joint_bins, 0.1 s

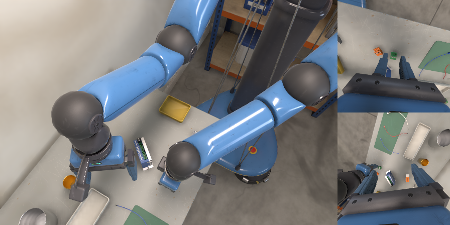R joints 3 44 75 8 -112 147, 679 -220 244, 12 12 -99, 55 -83 -3, 94. L joints -32 42 44 7 -82 -58, 579 -122 55, 0 -14 -99, 100 3 0, 34. Torso joints 757. Camera 740 -38 812, -41 -23 -89, -49 87 0

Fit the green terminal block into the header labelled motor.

128 128 128 128 128 128 255 128 131 117 128 136 127 91 128
